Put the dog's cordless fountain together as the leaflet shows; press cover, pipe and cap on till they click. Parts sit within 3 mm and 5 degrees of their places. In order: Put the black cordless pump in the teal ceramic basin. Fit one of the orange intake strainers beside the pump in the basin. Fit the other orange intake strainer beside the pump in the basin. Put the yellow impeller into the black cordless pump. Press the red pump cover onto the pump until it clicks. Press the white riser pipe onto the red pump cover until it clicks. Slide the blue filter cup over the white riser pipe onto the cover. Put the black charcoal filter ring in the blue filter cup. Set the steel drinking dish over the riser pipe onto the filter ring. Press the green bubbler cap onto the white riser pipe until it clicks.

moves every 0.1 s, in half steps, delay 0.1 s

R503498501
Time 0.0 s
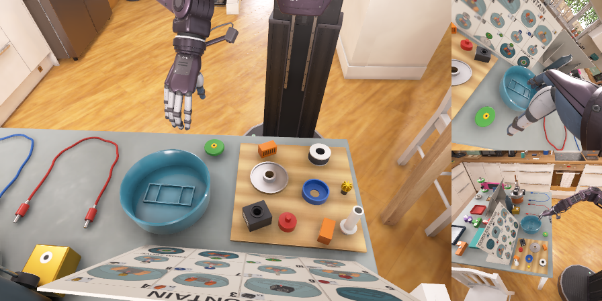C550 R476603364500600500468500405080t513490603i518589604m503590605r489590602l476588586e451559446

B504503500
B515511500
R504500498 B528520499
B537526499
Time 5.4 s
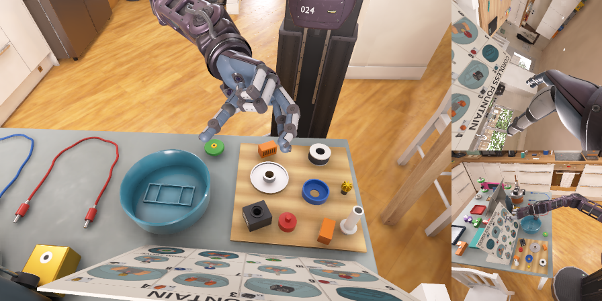C550 R502564304469530410587470460080t513489603i520589604m505590605r491534555l481532550e466562413

R561558520572520404500
R553562523572524419500
R524572520571528443500
R492582517567528469500
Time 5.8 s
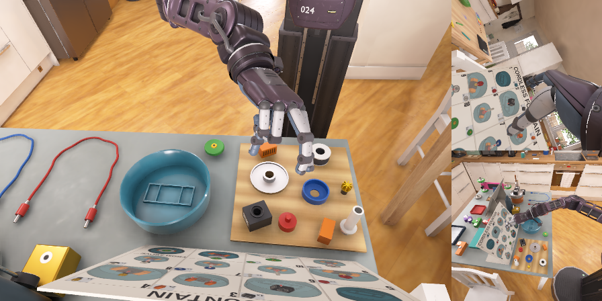C550 R513578308492581442551453428080t513489603i520589604m505590605r491534555l481532550e471562408

R475582517562522487500e523512482
R476574521553516492500
R485562526547510493500
R494544527537506495500
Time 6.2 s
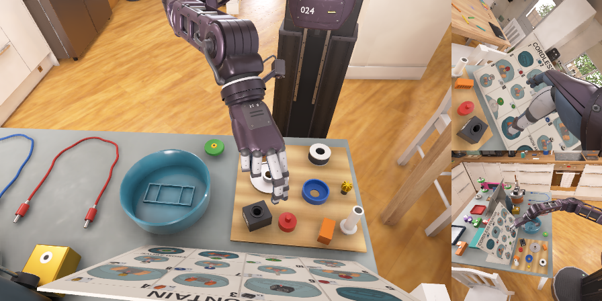C550 R508594313497598480535482408080t513489603i520589604m505590605r491534555l481532550e475564404

R499532522529504496500
R501522517521502498500
R503514512514500498500
hold
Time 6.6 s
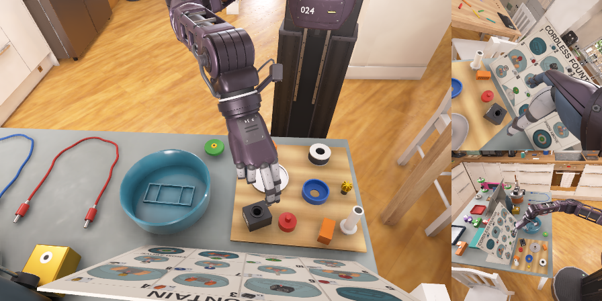C550 R508601318500600499533499406080t513489603i520589604m505590605r491534555l481532550e477565402

hold
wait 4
R505496502
hold
hold
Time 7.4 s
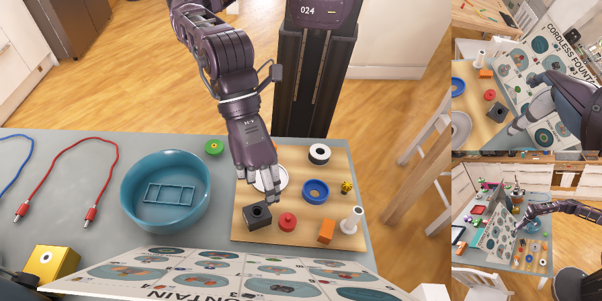C550 R508601318500600500533500406080t513489603i520589604m505590605r491534555l481532550e478565402

hold
R503504501t500505501i500493501m500494500l501501500
R503516501t500512501i500485501m500488500
R503550501t500513501i500486501m500488500
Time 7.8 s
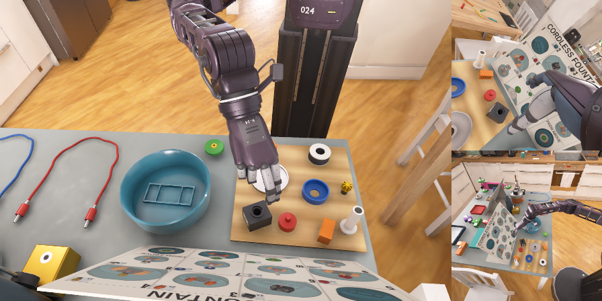C550 R508602318500600500533500406080t513492604i520584605m505586605r491534555l482533550e478565402

R501582502t500512500i500495500m500489500
R501602502t500513500i500495500r500500499l500500499
R503602501497500499500t500503500i500498500r501500500l500499500
R504580500t501515499i500492500m500492499r500500499l500500499
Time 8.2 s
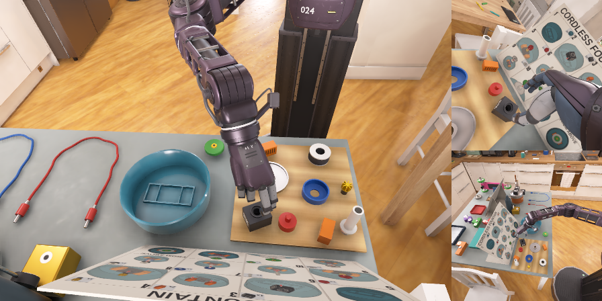C550 R508615318500600501533501406054t513507605i520574606m505574605r491534555l482533550e478573403

R503556501t500497500i501500500m500499500r500500501l500500501
R503526501i500501500
hold
R503498501
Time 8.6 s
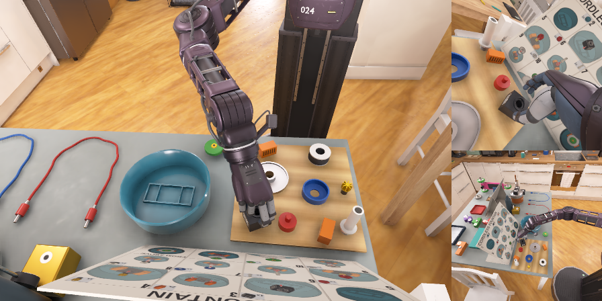C550 R508628318500600499533499406050t513508605i520571606m505571605r492534556l482533550e479580403

Rt500499500
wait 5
R501512502501502502500
R499524503t500505500i500496500m500495500
R501532502
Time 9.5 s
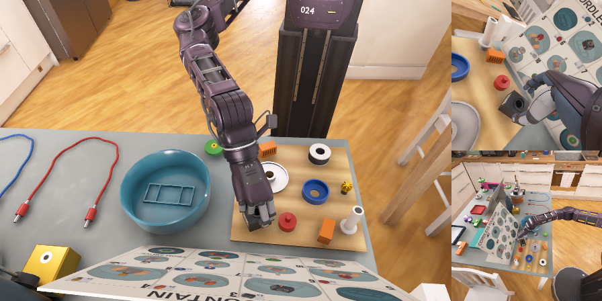C550 R508628318500600500533499406052t513506605i520572606m505572605r492534556l482533551e479580403

R501530502m500495500
R503520501t500504500i500495500m500495500
Rt500504500m500495500
Rt500504500i500495500m500495500
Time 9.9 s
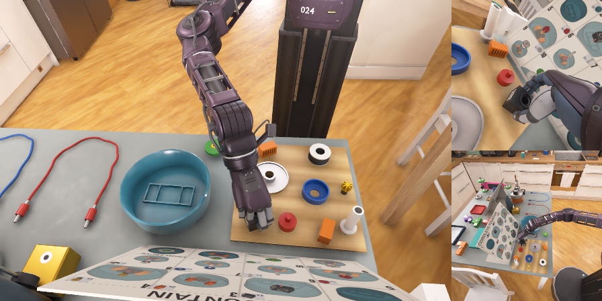C550 R508634318500600500533500405042t513511605i520567606m505566605r492534556l482533551e480583403

Rt500499500i500494500m500500499
Rt500506499i500497499m500497499r500500499l501500499
Rt501518497i499493499m500492498r500500498l501500498
Rt502529492i499488497m500487496r500500497
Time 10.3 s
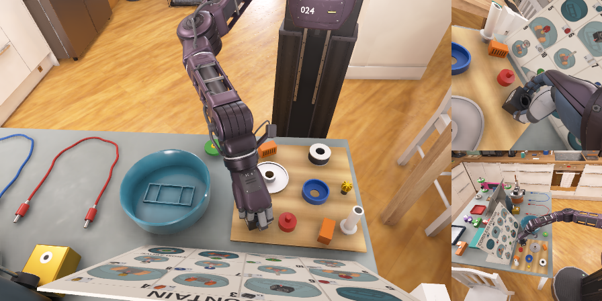C550 R508634318500600500533500405040t513511605i520563606m505564605r492534556l482533550e481583403

R501490502t503531491i499486496m500486495l500500498
R497474503t503531491i499484496m499484495r500500498l500500498
R482452508r500500498
R459434515r500500498l501500498
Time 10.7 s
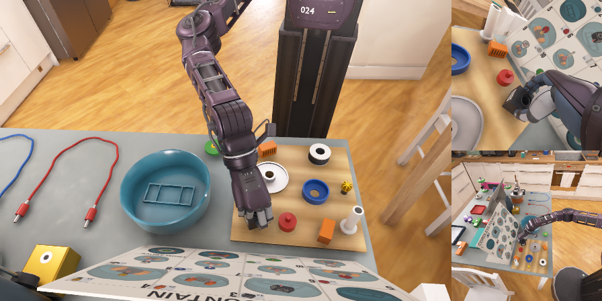C550 R507633318500600500532500405036t513514604i520563605m506563605r492534553l482533548e480583404

R436432523500510500500r500500498
R420444528502524499500
R411462531502534499500r500500498l500500498e449470539
R399472534501536502500
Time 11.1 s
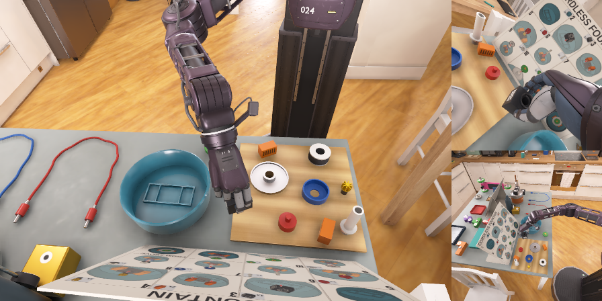C550 R496621322500600500526500403036t513514605i520563605m505562605r492533551l483533546e472577409

R392476537501536502500
R392480537500538500500r500501498l500501499
R401488534500534500500
R409498532500528500500
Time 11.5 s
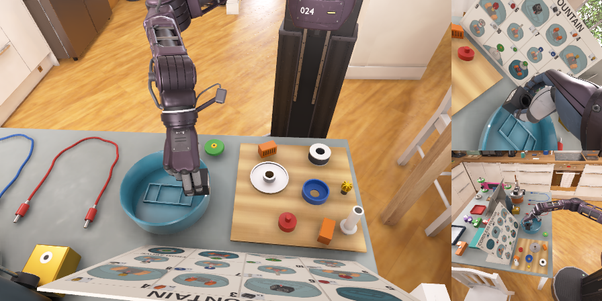C550 R475616329500600500501500400036t513514605i520563605m505562605r492534549l482533544e462573418

R430510525501518502500
R451522519
R476520510
R493512503r499501499l500501499
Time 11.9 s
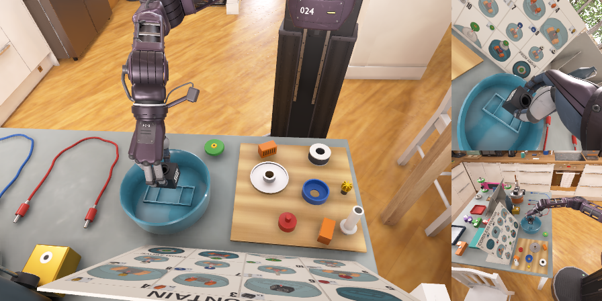C550 R460618334500600501487501401036t513514605i520563605m505562605r492534548l482534544e458574424

R501502502
hold
hold
hold
hold
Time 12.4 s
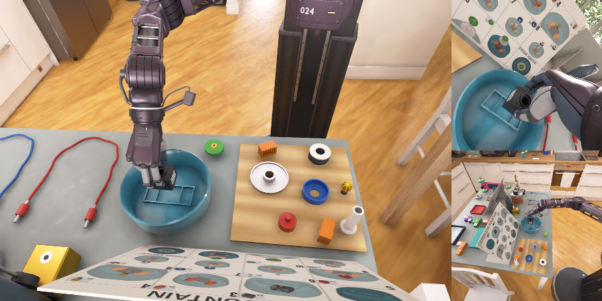C550 R458620335500600501487501401036t513514605i520563605m505562605r491535547l482535543e458575424

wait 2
R503508503499498503500
R503520503499496503500
R503534503499496503500
R503542501
R503546501e505514496
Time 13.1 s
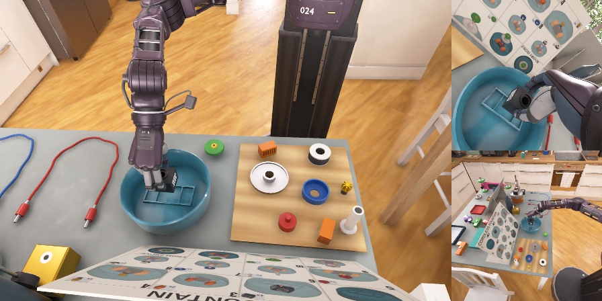C550 R458623335498600500489500401036t513514605i520563605m505562605r491535547l482535543e458577425

R503540501
R503526501
R503518503
R503512501
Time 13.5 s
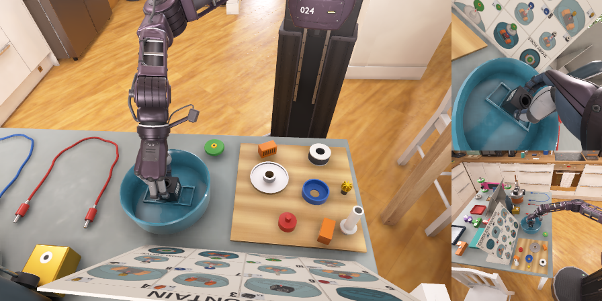C550 R458632335498600500489500401036t513514605i520563605m505562605r491535547l482535543e459579424

R503514501
hold
R503502501
hold
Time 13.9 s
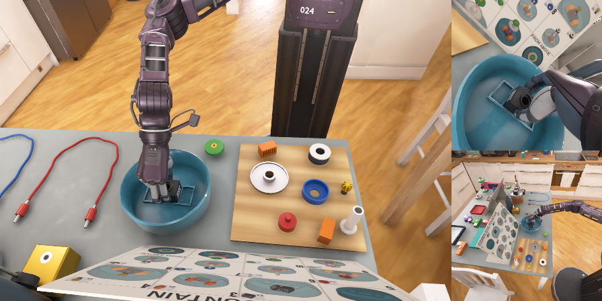C550 R458635335498600500489500401036t513514605i520563605m505562605r491535547l482535543e459581424

hold
R503498501t501516497i499492499m500492498
R503496501t501500500i500499500m500499500
R503494501t500498500i500502500m500502500
R503490501t500496500i500504500m500504500
R506476504t500494500i500508500m500508500r500500501l500500501
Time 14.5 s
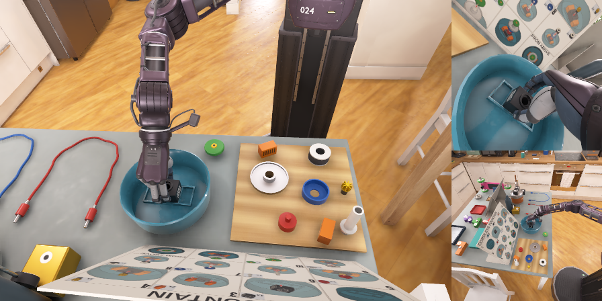C550 R458634335498600500489500401039t513511605i520564605m505564605r491535547l482535543e459581424

R514462507t500498500i500504500m500504500
R536452519500502500500t500496500i500505500m500505500r500499505l500498504
R558448529500506500500t500499500r500499504l500499503
R562462532500520500500i500502500l501499504
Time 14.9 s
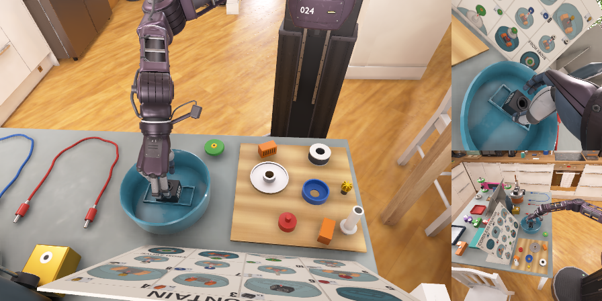C550 R461628336498600500488500401050t513507605i520570605m505570605r491535549l481534544e458578426

R552478526500534500500r500500502l501499503
R546492522500540500500
R551496524500542500500r500500502
R564498532501542497500r500500502l500500501e510498483
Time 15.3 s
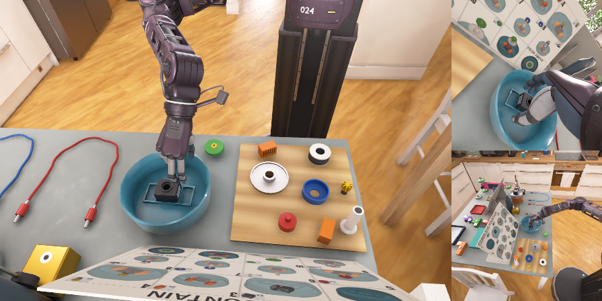C550 R472623341498600500470499405053t513506605i520572605m505572605r491534553l482533549e456576428

R574498536501544497500l500500501e514484472
R582498539499542498500r500500502e517454462
R586502539500542500500r500500501e530414444
R583502541502542499500
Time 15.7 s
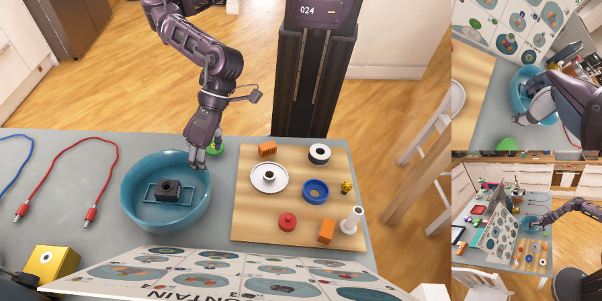C550 R485623348499600500444500417053t513506605i520572605m505572605r491534555l482533550e459573423

R578500541502544499500e571374426
R570500537502544499500e582388432
R560500533500546500500e588408441
R551502528500544500500e584438451
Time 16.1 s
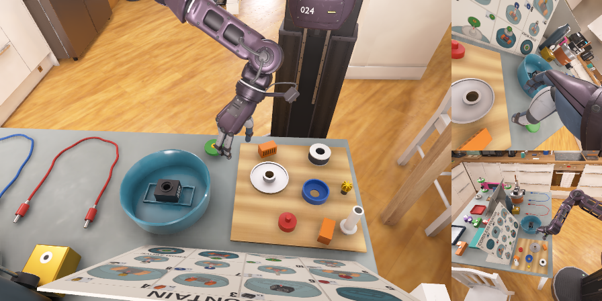C550 R500623355499600500423500437053t513506605i520572605m505572605r491534555l482533550e471552409

R547504523500542500500e578456458
R555512527502534499500e573472462
R564520532501524497500e572484465
R556528528500512500500e562494471
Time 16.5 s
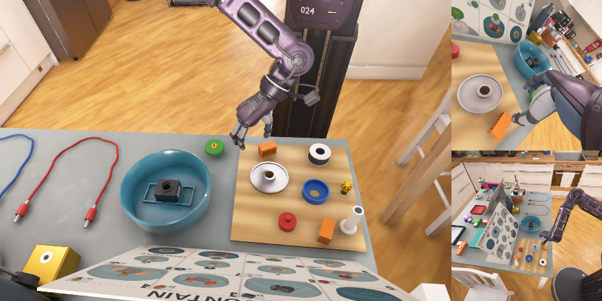C550 R510625360500600500408500460053t513506605i520572605m505572605r491534555l482533550e486542401

R536528517500504500500e548498480
R518520507e528502488
Re509502496
hold
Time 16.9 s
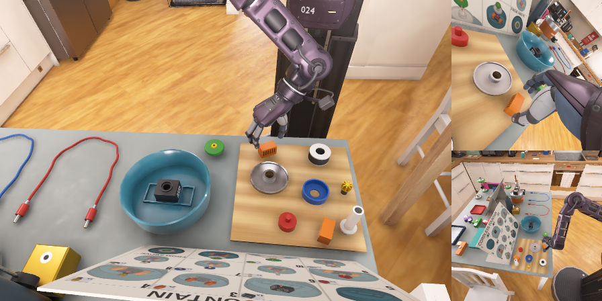C550 R518630364500600500406500465053t513506605i520572605m505572605r491534555l482533550e496541396

hold
hold
hold
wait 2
R502510499
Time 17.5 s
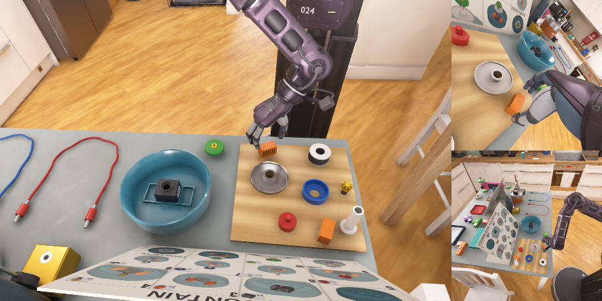C550 R518630364500600500406500465053t513506605i520572605m505572605r491534555l482533550e496541396

R501522497t500504500i500495500m500495500
R502530499
R502528499t500504500i500495500m500495500
R503518501t500504500i500495500m500495500
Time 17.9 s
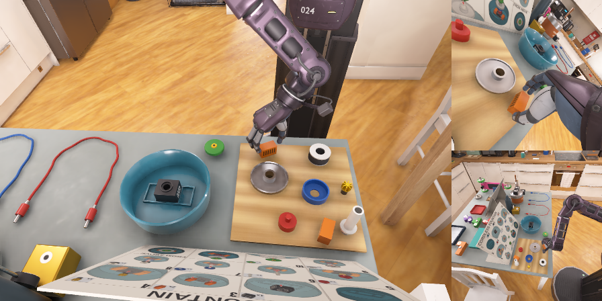C550 R518634364500600500406500465045t513509605i520568605m505568605r491534555l482533550e496544395

Rt499504500i500495500m500495500
Rt499504500i500495500m500495500
Rt500500499i500499500m500499500
Rt501508499i499497499m500497499r500500499
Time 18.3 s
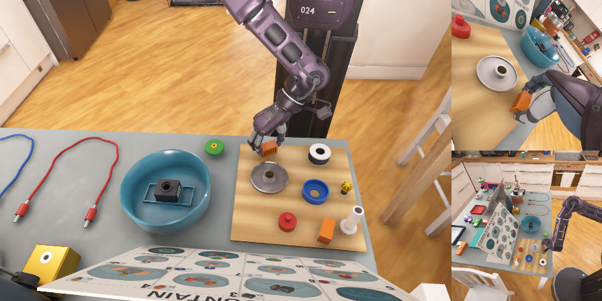C550 R518636364500600500406500465039t512511605i520563606m505564606r491534555l482533550e497546394

Rt501515498i499494499m500494498r500500497l501500498
Rt502519497i499492499m500492498
R500490500m500492498
R497476499t501519496i499489498m500490497r500500498l501500498e501478506
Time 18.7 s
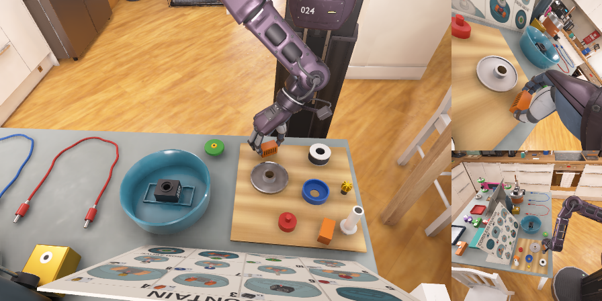C550 R518636364500600500406500465037t513513604i520563605m505563605r492534553l482533548e497546394

R482460493r500500498
R459446485r500500498l500500498
R446446480501494502500
R448462481501482502500r500500498l500500498
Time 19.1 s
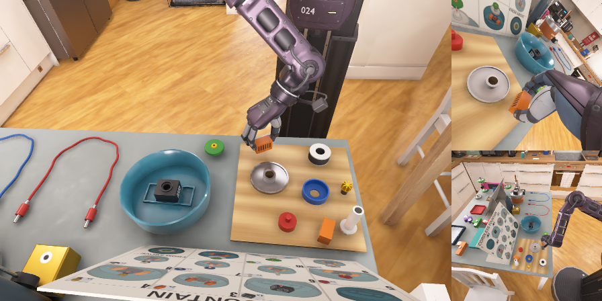C550 R513628362500600500406500465037t513513604i520563605m505563605r492534551l482533546e494541397

R454476483500470500500
R454482483500462500500
R445482478498460501500m500493499r500501498l500501499
R434482472498460501500e427510549
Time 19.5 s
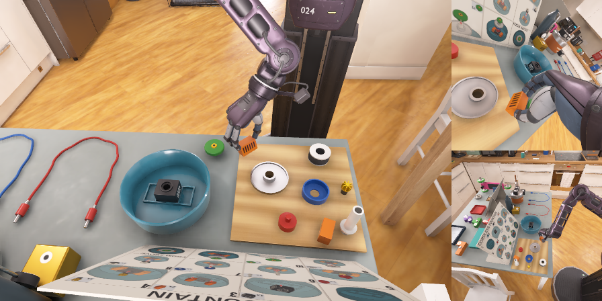C550 R502623358500600500416500446035t513514604i520563605m505561605r492533549l482533544e485536404

R424482469500460500500e412530559
R416482466500460500500e408548565
R414484467500460500500e419554565
R414482467498460501500e431556562
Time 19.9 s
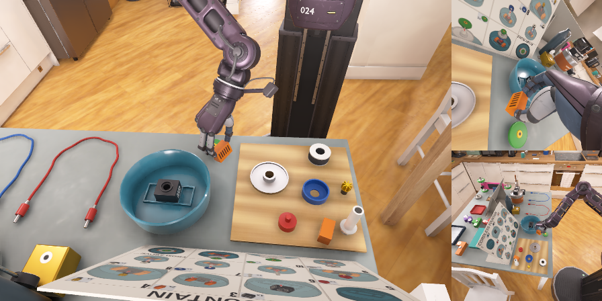C550 R487619351500600500433500425035t512514604i520563606m506561605r492534548l482534544e469541415

R414482467498460501500e446550556
R414482467500460500500e463536542
R421484468501460502500
R434486472499460503500
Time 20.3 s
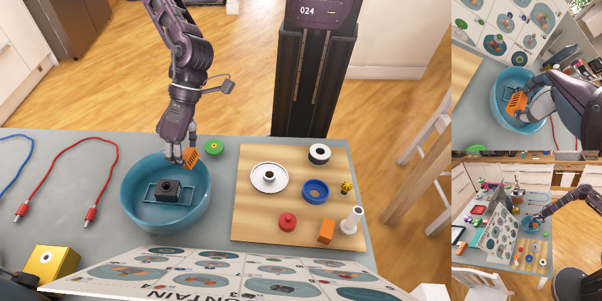C550 R469616345501600501456501410035t512514604i520563606m506561605r492534548l482534544e458550426

R447490479498460501500
R456494484500460500500t503518497m499493498r500501499l500501499
R454500483500466500500
R440512478499480503500
